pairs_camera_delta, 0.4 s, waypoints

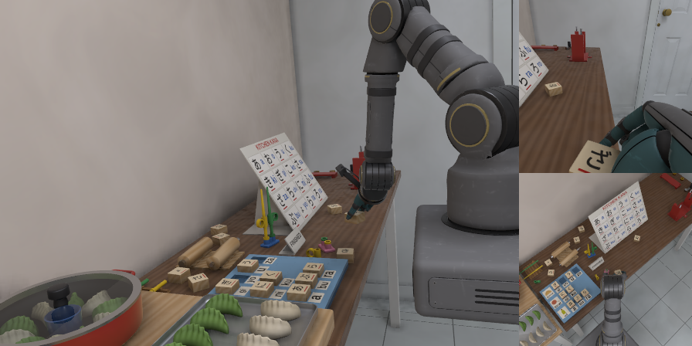R 248 104 1079, -38 69 62, 72 -20 66, 21, tips 13 15 104, 12 60 106, 5 37 53. Base. Camera 404, -10 -98 -18

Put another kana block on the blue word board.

position x=-43 y=-9 z=-25 rotation rx=-2.7 ry=-26.4 rz=-4.2 grip=-15 thumb thumb_x=+1 thumb_y=+12 thumb_z=-2 index index_x=+1 index_y=-12 index_z=-2 middle middle_x=+0 middle_y=+0 middle_z=+0
